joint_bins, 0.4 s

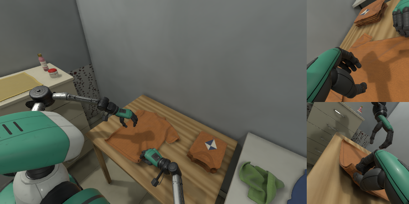R joints 70 74 -66 111 144 -50 -75, 464 -139 33, -1 51 -86, 15 85 50, 0, tips 17 50 120, 21 60 126, 4 54 124, -13 51 122, -28 53 109. L joints 129 51 -110 114 88 -37 19, 557 53 111, 11 -14 -98, -67 72 -18, 37, tips 15 -21 124, 21 -73 125, 4 -73 125, -12 -73 122, -28 -75 109. Torso joints 127. Base. Camera 137 -434 812, 63 46 -63, 61 -79 3

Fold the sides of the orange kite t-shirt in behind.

123 135 128 148 125 140 132 0 128 128 128 128 128 128 128 128 128 128 128 128 128 128 128 128 128 128 128 128 128 128 97 128 128 128 128 128 128 128 128 128 128 128 128 128 128 128 128 146 117 127
